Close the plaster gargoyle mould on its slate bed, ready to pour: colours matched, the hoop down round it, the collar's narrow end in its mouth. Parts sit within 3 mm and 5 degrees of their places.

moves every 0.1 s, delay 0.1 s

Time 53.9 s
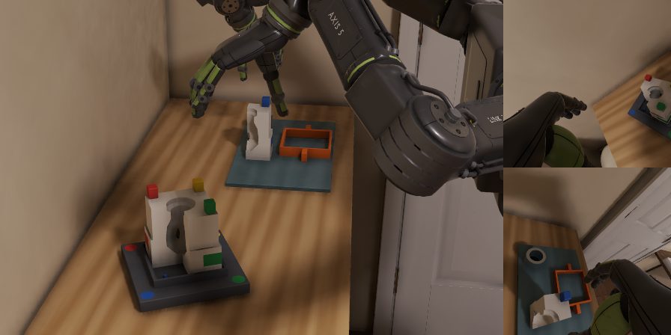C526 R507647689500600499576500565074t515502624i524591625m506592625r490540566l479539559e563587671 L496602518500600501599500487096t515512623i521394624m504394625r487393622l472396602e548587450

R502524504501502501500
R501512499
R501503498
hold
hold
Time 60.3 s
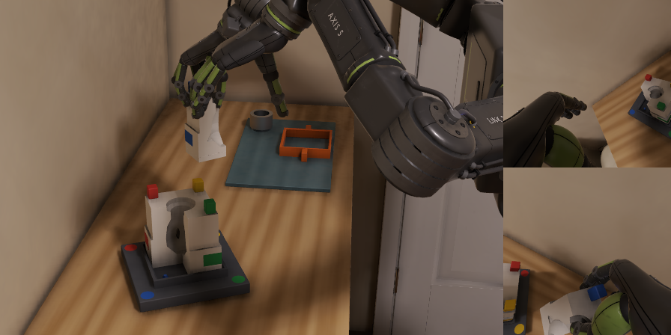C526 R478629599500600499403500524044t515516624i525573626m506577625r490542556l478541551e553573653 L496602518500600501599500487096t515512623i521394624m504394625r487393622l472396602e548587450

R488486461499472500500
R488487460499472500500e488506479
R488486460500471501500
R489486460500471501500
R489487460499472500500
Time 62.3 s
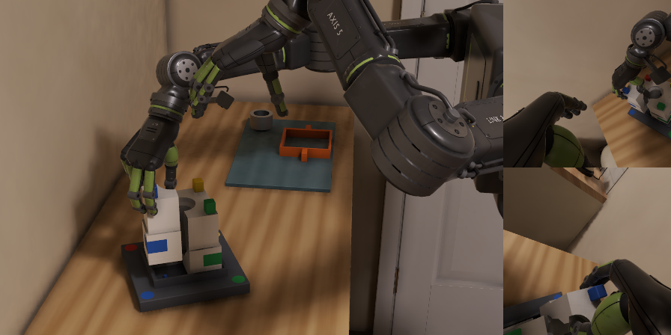C526 R462657549501600500451501413044t517516624i525573625m506576625r489543556l478542551e538606606 L496602518500600501599500487096t515512623i521394624m504394625r487393622l472396602e548587450

R503508502e500507496
Re500503496
hold
hold
Rt502535490m500484495
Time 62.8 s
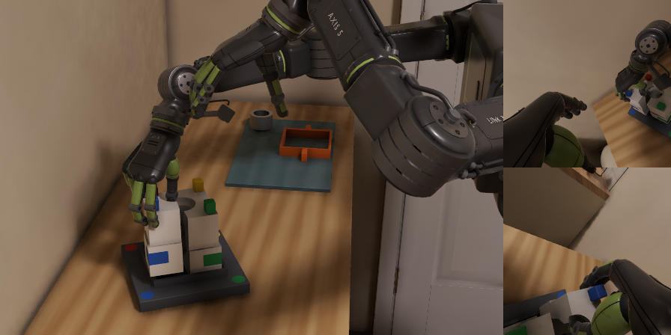C526 R462661549501600500451501413044t517516624i525573625m506576625r489543556l478542551e538609606 L496602518500600501599500487096t515512623i521394624m504394625r487393622l472396602e548587450

hold
R504497502
R505497503500499500500
hold
hold
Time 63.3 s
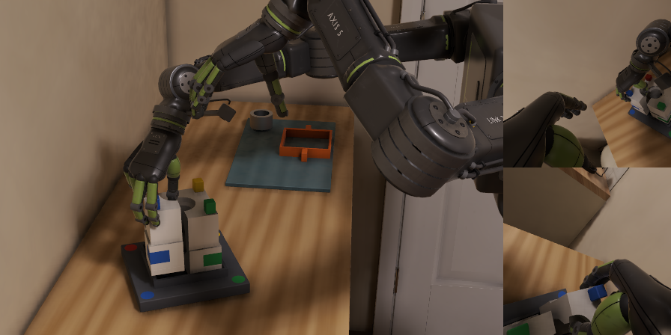C526 R462661550501600500452501412044t516516624i525573625m506576625r489543556l478542551e538609608 L496602518500600501599500487096t515512623i521394624m504394625r487393622l472396602e548587450

hold
R504498502499500500500
R505500504499499500500
R505502507499499500500t501535489
R506502507498498500500
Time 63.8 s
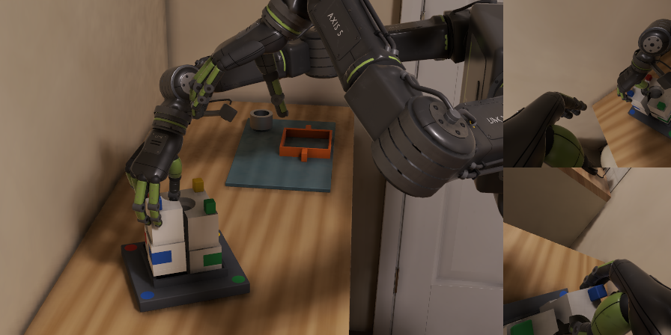C526 R463662551501600499453500412044t516516624i525573625m506576625r489543556l478542551e538610611 L496602518500600501599500487096t515512623i521394624m504394625r487393622l472396602e548587450

R505501506
R504501505499499500500
hold
R503498501
hold
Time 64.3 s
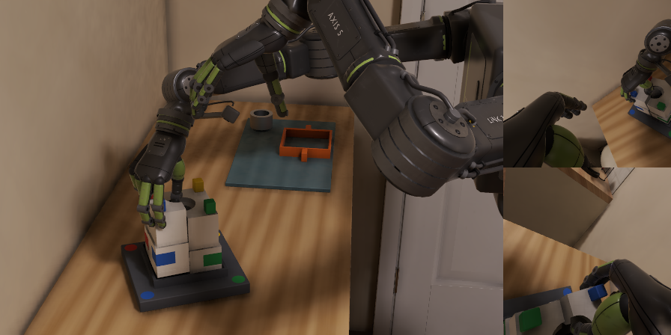C526 R464663552501600498454498411044t514516624i525573625m506577625r489543556l478542551e538612614 L496602518500600501599500487096t515512623i521394624m504394625r487393622l472396602e548587450

hold
hold
hold
R503498504501501500500
R504498505502503501500t504535490e499494507
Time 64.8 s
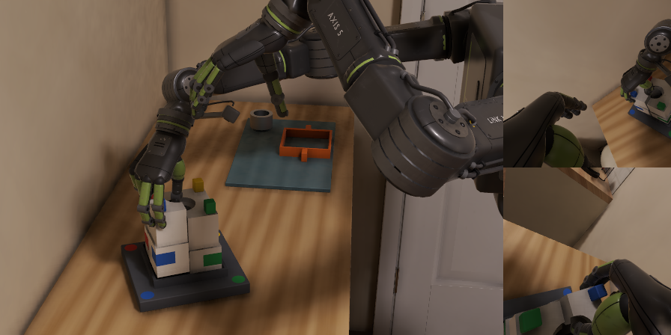C526 R464663552501600498454499411044t514516624i525573625m506577625r489543556l478542551e538612614 L496602518500600501599500487096t515512623i521394624m504394625r487393622l472396602e548587450

R504498504
R503499502
R502500502
R503502502
R503502502499500500500
